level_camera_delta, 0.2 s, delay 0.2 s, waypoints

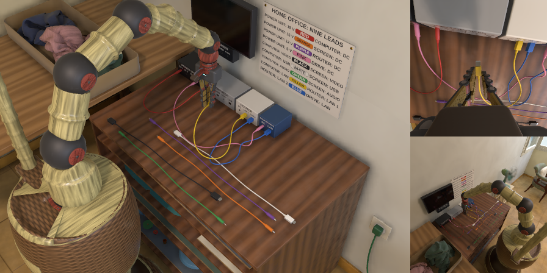R -15 1273 1449, -1 100 -1, 80 0 -60, 14. Base. Camera 2063, -2 71 70, 100 2 0

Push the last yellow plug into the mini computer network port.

R537544517500520499491 B500501500
